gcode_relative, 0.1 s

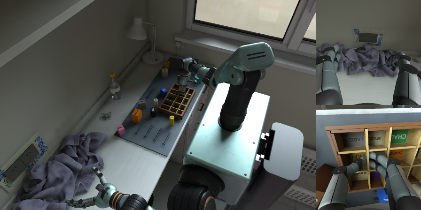R 406 -635 42, -4 11 -99, -1 99 11, 0, tips 0 -9 144, 12 5 146, -12 5 146. L 480 249 315, 98 0 -19, 0 -100 0, 126, tips 0 75 145, 12 -74 147, -12 -74 147. Base. Camera 42 474 1210, 30 -60 -74, -90 -44 -1

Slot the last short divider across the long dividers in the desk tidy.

T1 G91 G1 X-0.1 Y0.2 Z1.6
